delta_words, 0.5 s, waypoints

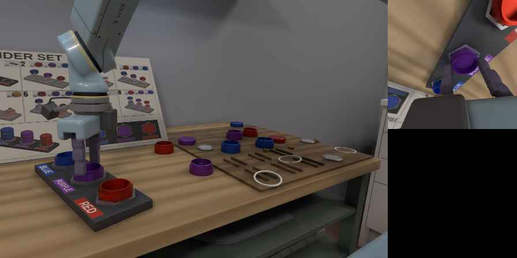R -186 160 452, -1 100 -2, -5 -2 -100, 45. Base. Camera 206, 1 21 98, 100 -2 0

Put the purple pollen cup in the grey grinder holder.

R left 1 down 3 tipaway 0 close 9 B500500500
